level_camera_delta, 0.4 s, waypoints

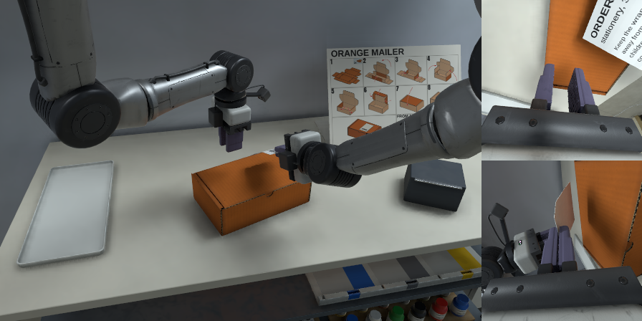R 94 419 688, -40 34 85, 15 94 -31, 0. L -26 434 752, -2 100 3, 49 3 -87, 22. Base. Camera 587, 0 54 84, 100 1 0

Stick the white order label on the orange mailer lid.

R471499504500491500499 L501500500501500500500 B500500500
